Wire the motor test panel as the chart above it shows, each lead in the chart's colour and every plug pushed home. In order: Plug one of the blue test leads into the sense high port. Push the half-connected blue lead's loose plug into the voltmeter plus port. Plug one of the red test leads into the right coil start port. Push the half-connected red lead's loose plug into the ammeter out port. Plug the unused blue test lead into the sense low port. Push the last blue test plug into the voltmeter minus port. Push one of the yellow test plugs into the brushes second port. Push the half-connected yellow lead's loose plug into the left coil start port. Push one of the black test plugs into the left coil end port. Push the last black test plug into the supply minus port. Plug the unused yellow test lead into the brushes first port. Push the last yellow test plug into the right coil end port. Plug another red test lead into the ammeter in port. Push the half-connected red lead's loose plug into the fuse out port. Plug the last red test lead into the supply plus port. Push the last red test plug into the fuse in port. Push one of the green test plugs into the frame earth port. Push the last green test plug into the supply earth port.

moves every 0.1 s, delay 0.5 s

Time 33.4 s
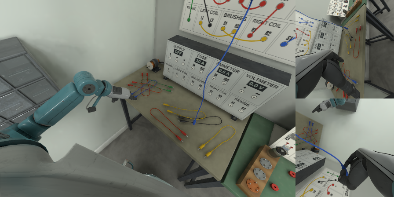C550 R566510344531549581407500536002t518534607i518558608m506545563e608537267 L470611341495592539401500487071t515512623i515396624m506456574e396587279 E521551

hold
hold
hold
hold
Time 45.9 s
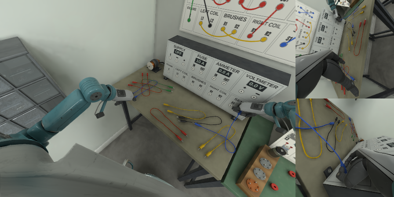C550 R634634339522592534416500554001t526536606i519559608m506545563e604566261 L474616340483591538408500461053t515501626i515410626m506456574e405596275 E521551

R488492487502500499500t495497501i499502500m500499507 L507507498502486502500t500489484i501510498
R483490482503500498500m500500506 L503505499501492501500t501490489
R477487478505500497500t498499500 L502503499500496500500t501490495
R474486473507500496500 Lt501490498i500504500
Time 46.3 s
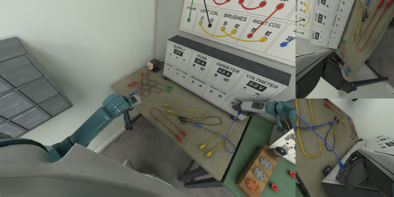C550 R634633338522592533416500554008t523531606i518563608m506544565e604572257 L480624338465589528437500422040t516494623i516422609m506456574e427607268 E521551

R475485466506503497500m500500501 Lt500497500i500501500
R479483458504507498500 Lt500495498i501508497m500500498
R485482452501511500500 Lt500501500i500501500m501500500
R493483448498515502500e493511451 Lt501497500m500500501
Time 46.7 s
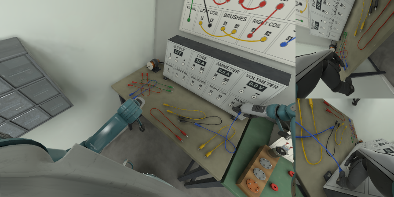C550 R627629331525589537416501554011t518528607i517566608m506543573e603587241 L482626337459588524449500414021t517480607i517432607m506456574e434609266 E521551

R498484447497517504500e491507455 Lt501495499i501504499m500500501
R500484446496518505500e490504457 Lt500501500i500499501
R500484447496518505500e489502460 Lt500500501
R500485449497517504500e488501463 Lt500500501i499497501
